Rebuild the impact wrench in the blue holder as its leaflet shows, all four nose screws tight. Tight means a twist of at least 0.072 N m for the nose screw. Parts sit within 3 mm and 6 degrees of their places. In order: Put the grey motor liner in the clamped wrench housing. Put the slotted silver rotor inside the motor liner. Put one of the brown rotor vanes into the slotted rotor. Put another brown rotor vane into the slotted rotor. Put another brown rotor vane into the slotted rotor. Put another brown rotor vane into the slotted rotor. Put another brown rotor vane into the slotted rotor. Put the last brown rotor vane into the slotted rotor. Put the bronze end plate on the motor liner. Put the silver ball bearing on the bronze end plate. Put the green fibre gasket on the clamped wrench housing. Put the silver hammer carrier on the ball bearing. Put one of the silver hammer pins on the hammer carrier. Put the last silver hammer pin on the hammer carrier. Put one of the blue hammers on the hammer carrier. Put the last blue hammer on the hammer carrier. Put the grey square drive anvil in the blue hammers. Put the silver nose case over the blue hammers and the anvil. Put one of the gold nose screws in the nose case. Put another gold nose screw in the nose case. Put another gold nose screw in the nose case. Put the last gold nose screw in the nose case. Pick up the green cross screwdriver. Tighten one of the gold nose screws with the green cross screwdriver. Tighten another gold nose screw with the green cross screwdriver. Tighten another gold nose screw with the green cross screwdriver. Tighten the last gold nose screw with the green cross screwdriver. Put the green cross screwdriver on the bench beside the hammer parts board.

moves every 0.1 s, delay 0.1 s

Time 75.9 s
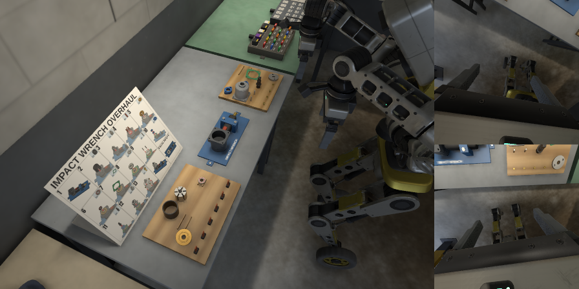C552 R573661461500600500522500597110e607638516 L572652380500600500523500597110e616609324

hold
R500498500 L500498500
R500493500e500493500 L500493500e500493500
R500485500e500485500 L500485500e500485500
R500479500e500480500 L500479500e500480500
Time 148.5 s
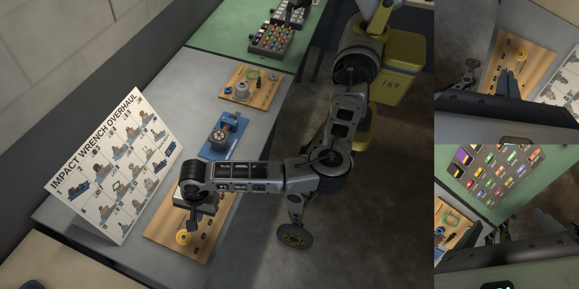C552 R593685579500600500581500559110e665634572 L488694341499600499402500521002e559632334

L510501553501484499500
L510501553501484500500
L511501552501484500500
L511501552501484500500
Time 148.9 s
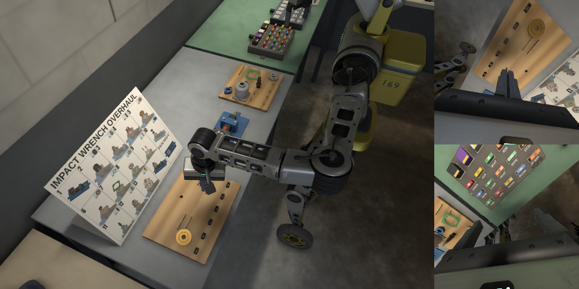C552 R593685579500600500581500559110e665634572 L492695364499600500400499497002e558632335

L510500552501484499500
L510500552500484499500
L510500552500485500500
L511500552500485500500e478507513
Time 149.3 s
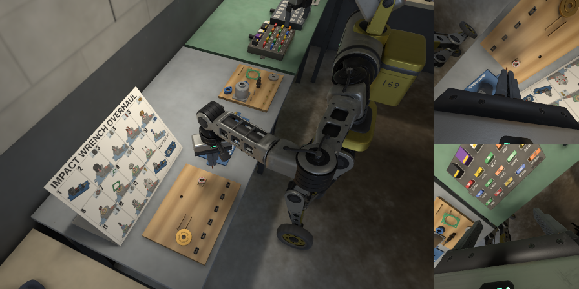C552 R593685579500600500581500559110e665634572 L497695387500600499404500473002e550636339

L510500552501484500500e475506518
L510500552501484500500e473507522
L511501550500484500500
L509503544500486500500
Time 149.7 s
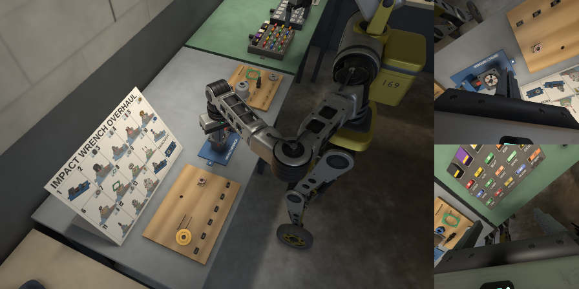C552 R593685579500600500581500559110e665634572 L502695410500600500413500451002e539639348

L507507535501489500500
L504514519501494500500
L501517506500498500500
L500511501
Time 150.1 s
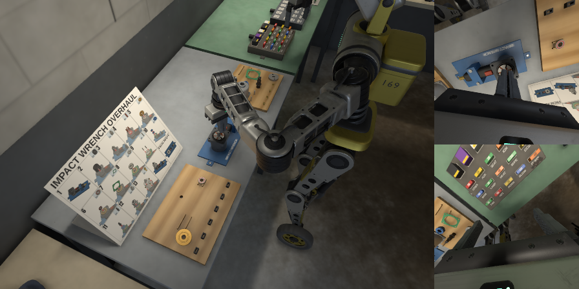C552 R593685579500600500581500559110e665634572 L504700420500600500418500442002e534642354

hold
hold
L500501500500499500500
L499503500
L499505500
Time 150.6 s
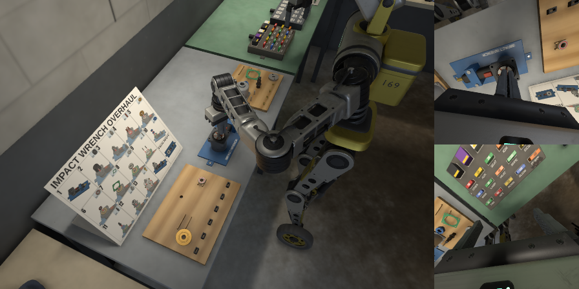C552 R593685579500600500581500559110e665634572 L504701420500600500419500441002e534643355

L500506500
L500510500
L500513500
L500514500
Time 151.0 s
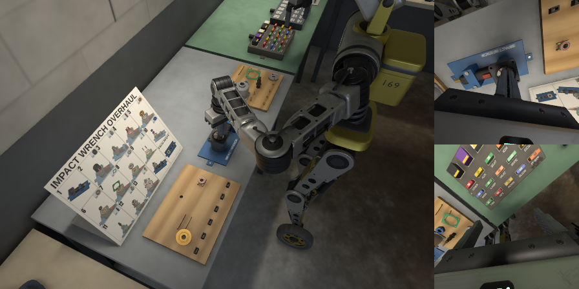C552 R593685579500600500581500559110e665634572 L504705420500600500419500441002e534644355

L500514500
L500509500
L500503500
hold
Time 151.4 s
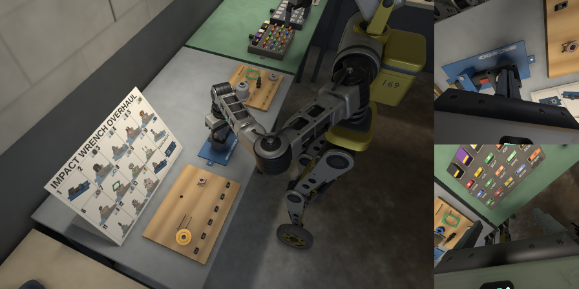C552 R593685579500600500581500559110e665634572 L504710420500600500419500441002e534645355

hold
L500500500500500500514
L500500500500500500507
hold
hold
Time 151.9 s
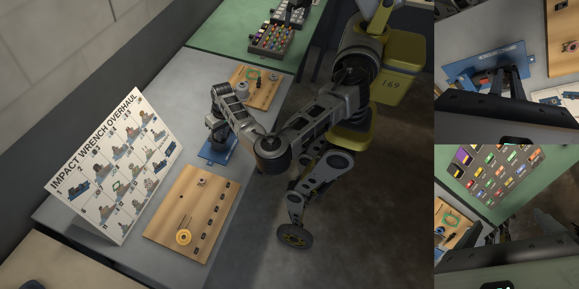C552 R593685579500600500581500559110e665634572 L504710420500600500419500441008e534645355

L499497498
L498491493500502500500
L495489483500506501500
L490493469500510501500
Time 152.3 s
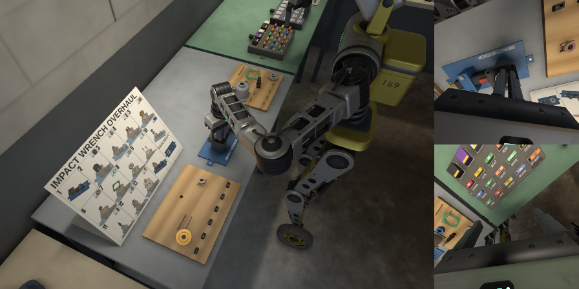C552 R593685579500600500581500559110e665634572 L503707418500600500418500443008e536644353

L486498459500513501500
L485501454499515501500
L485501453499515502500
L484500453499515502500
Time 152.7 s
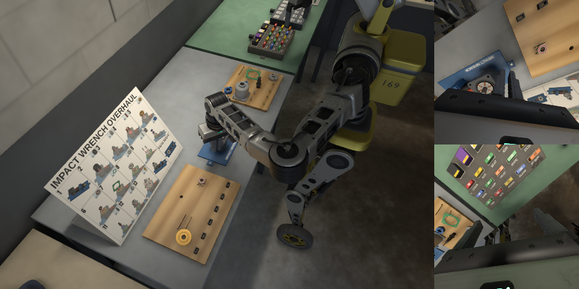C552 R593685579500600500581500559110e665634572 L498706402498600499409498459008e542641346

L484500453499515501540
L484501453499515501540
L485501453499516502540
L485501454499516502516
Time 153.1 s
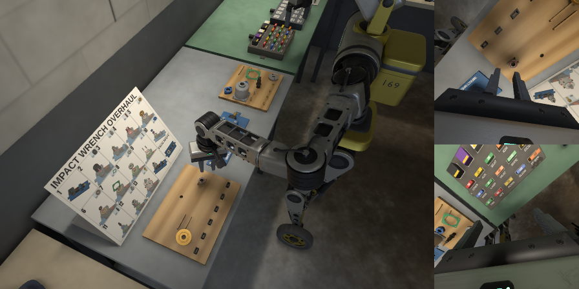C552 R593685579500600500581500559110e665634572 L490706379495600499401495484052e551636339

L484501454499515502500
L484501454500515502500
L485500453499516501500
L485500453499516502500
